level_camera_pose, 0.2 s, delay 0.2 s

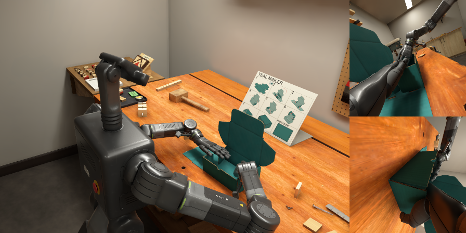R 332 905 1131, 66 66 36, -60 16 79, 38, tips 15 20 124, 21 74 125, 4 73 125, -12 73 122, -28 75 109. L 168 919 1264, 20 81 -55, -63 53 56, 30, tips 57 -104 74, 27 -144 97, 4 -154 102, -18 -145 97, -37 -123 84. Base. Camera 934, 0 46 89, 100 0 0
R583726533566566536440516579038t500500500i500500500m500500500r500500500l500500500 L542730566520581445437553556030t500500500i500500500m500500500r500500500l500500500 B500500500

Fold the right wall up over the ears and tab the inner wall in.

R584729532566566535441518579035t500501501i501496500r500499500 L541732566516582444435551556030t499500500i500501500m500501500l496502503
